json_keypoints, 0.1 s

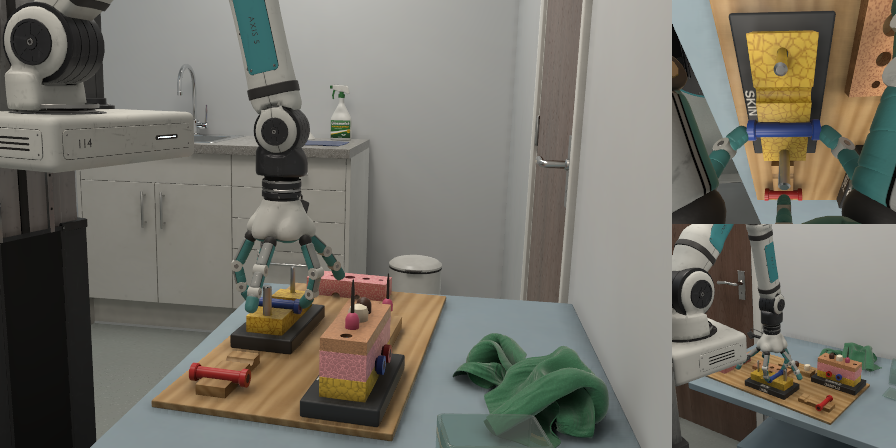R 416 92 854, -1 0 -100, 73 -69 -1, 158, tips 0 -119 127, 110 -36 130, 27 36 147, -69 95 129, -44 -14 147. Camera 960 -821 1170, -43 88 -19, 90 45 2
{"arm": {"points": [417.5, 91.9, 974.3, 351.8, 153.1, 854.8, 481.1, 30.6, 853.8], "thumb": [0.0, -118.9, 126.7], "index": [109.7, -35.9, 130.5], "middle": [27.1, 36.1, 147.3], "ring": [-68.9, 94.9, 129.4], "little": [-43.5, -14.0, 147.2]}}

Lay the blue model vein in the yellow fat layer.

{"arm": {"points": [418.0, 91.8, 969.4, 353.1, 152.5, 849.9, 481.2, 31.1, 849.0], "thumb": [0.0, -118.9, 126.8], "index": [111.4, -36.5, 128.9], "middle": [14.1, 24.3, 143.2], "ring": [-69.3, 95.2, 129.6], "little": [-28.4, -4.9, 143.1]}}
